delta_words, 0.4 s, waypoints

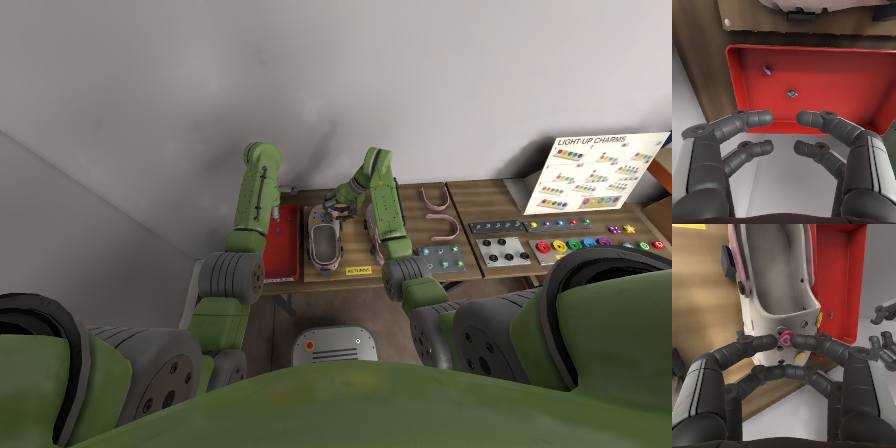R -10 662 421, -49 87 -9, -87 -49 5, 13, tips 19 -13 131, 18 15 131, -18 6 131, -18 -6 131. L -224 664 431, -14 99 -1, 8 0 -100, 22, tips 19 19 131, 18 -19 130, -18 -19 131, -18 19 131. Base. Head -5 60. Camera 778, 0 87 50, 100 0 0

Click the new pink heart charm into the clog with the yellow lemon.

R right 0 ccw 1 close 13t499511492i504483490m500484490r500516490 L right 0 tipaway 0t500500500i500500500m500500500r500500500 B500500500 E501500
